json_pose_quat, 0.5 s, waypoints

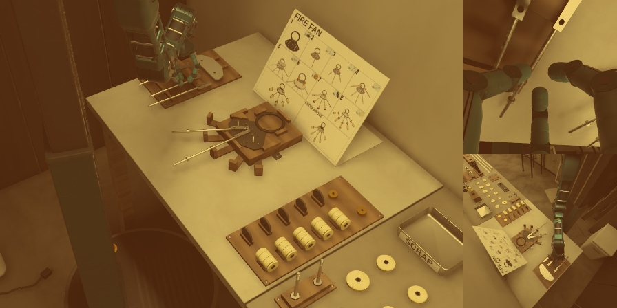R 249 341 76, 7 -21 -97, 28 -93 22, 21, tips 0 -19 153, 16 9 152, -16 9 152. Base. Camera -40 -1200 1324, 20 67 -71, 96 -27 1
{"arm": {"position": [0.249, 0.341, 0.076], "rotation": [0.111, 0.983, 0.147, 0.016], "gripper": 0.021, "thumb": [0.000, -0.019, 0.153], "index": [0.016, 0.009, 0.152], "middle": [-0.016, 0.009, 0.152]}, "base": [0.000, 0.000, 0.000]}

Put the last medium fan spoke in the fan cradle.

{"arm": {"position": [0.253, 0.333, 0.031], "rotation": [0.111, 0.983, 0.146, 0.016], "index": [0.017, 0.010, 0.152], "middle": [-0.017, 0.010, 0.153]}, "base": [0.000, 0.000, -0.001]}
